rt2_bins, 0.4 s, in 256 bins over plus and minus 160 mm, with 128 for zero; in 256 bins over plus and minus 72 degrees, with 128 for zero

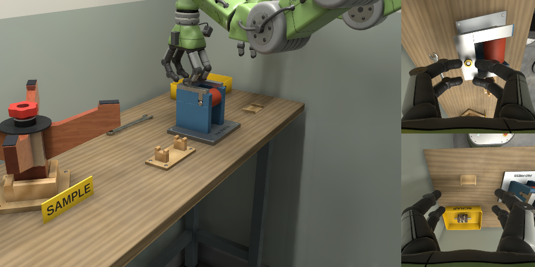R 441 -233 186, 0 0 -100, 1 100 0, 99, tips 19 -58 146, 18 58 147, -18 57 147, -18 -57 147. L 528 4 127, 0 0 -100, -98 22 0, 19, tips 19 18 130, 18 -17 130, -18 -17 130, -18 16 130. Base. Camera -32 922 447, 45 -80 -39, -87 -50 3

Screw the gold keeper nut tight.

0 128 128 128 128 128 128 55 128 128 128 128 128 128 128 128 128 128 128 128 124 129 128 128 128 162 217 128 128 128 128 128 128 128 128 128 128 128 128 128 128 128
